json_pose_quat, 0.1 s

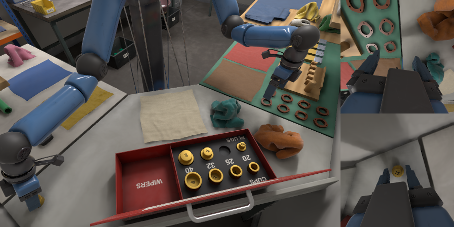R 385 -806 41, 5 -36 -93, -99 -12 0, 46. L 630 100 106, 0 0 -100, 0 -100 0, 94. Base. Camera 782 -570 625, -50 40 -77, 64 77 -2
{"right": {"position": [0.385, -0.806, 0.041], "rotation": [0.120, 0.736, -0.652, 0.138], "gripper": 0.046}, "left": {"position": [0.630, 0.100, 0.106], "rotation": [0.000, -1.000, 0.000, 0.000], "gripper": 0.094}, "base": [0.000, 0.000, 0.000]}

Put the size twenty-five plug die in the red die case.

{"right": {"position": [0.385, -0.805, 0.042], "gripper": 0.006}, "left": {"position": [0.630, 0.101, 0.106]}}
